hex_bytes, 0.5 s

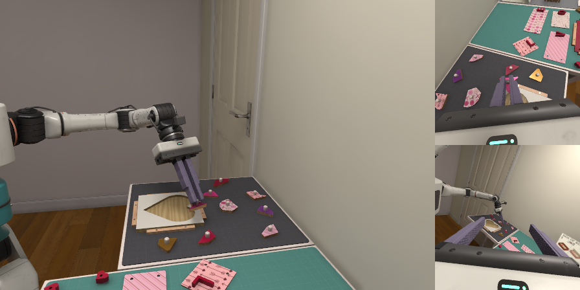R -467 116 333, 73 7 68, 67 -27 -69, 128. L -47 350 683, 41 78 -47, -76 0 -65, 11. Base. Camera 435, 1 28 96, 100 -3 0

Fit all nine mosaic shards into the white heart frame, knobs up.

8008008008008008000006898FD6DB5297F6B91FF9800800800
